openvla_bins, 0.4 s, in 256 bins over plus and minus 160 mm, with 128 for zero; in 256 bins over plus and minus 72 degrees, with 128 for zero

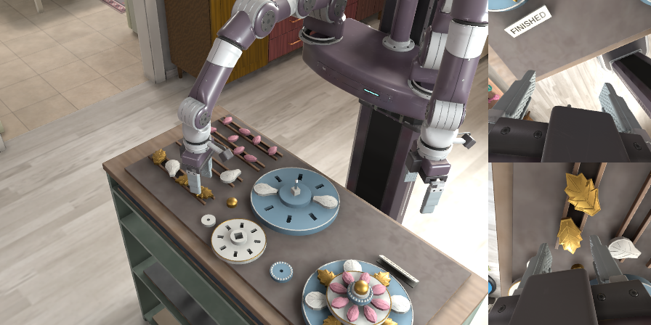R -115 49 1302, 1 74 67, 38 -62 69, 57. L 404 68 1126, 0 75 66, -12 -66 75, 94. Base. Camera 1834, 0 -75 -66

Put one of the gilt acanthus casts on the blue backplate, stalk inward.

129 142 139 128 128 128 155 128 128 128 128 128 128 255 128 128 128
